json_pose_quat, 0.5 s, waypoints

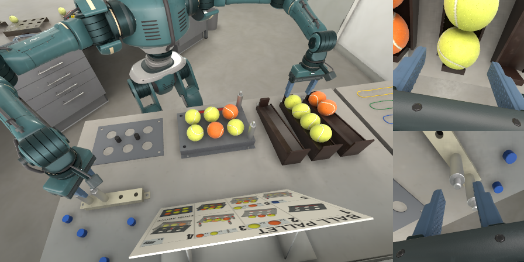R 436 -468 139, -10 -10 -99, 68 -73 0, 37. L 521 349 102, 0 -1 -100, -45 -89 1, 79. Base. Camera 791 -307 626, -53 31 -79, 57 82 -6
{"right": {"position": [0.436, -0.468, 0.139], "rotation": [0.029, 0.928, 0.366, -0.068], "gripper": 0.037}, "left": {"position": [0.521, 0.349, 0.102], "rotation": [0.003, 0.972, -0.234, 0.000], "gripper": 0.079}, "base": [0.000, 0.000, 0.000]}

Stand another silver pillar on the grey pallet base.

{"right": {"position": [0.436, -0.469, 0.079], "rotation": [0.029, 0.929, 0.362, -0.068]}}
